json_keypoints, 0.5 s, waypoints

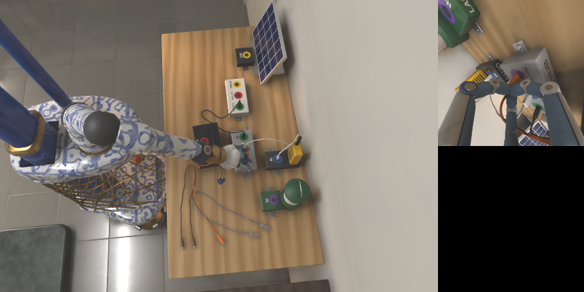R 641 -156 866, 67 9 -74, -41 87 -27, 0, tips 0 -9 133, 5 3 131, -8 6 133. Base. Camera 519 -564 2034, 2 38 -93, 100 -10 -2
{"arm": {"points": [560.6, -166.3, 954.2, 645.0, -164.4, 868.3, 636.7, -146.6, 862.9], "thumb": [0.0, -9.0, 132.7], "index": [5.1, 2.5, 131.1], "middle": [-8.0, 5.8, 133.5]}, "base": [0.0, 0.0, 0.000]}

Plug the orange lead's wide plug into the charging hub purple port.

{"arm": {"points": [561.0, -166.5, 954.4, 647.8, -170.4, 870.0, 634.1, -141.1, 861.2], "thumb": [0.0, -16.4, 132.7], "index": [13.7, 8.2, 132.2], "middle": [-13.5, 8.0, 132.4]}}
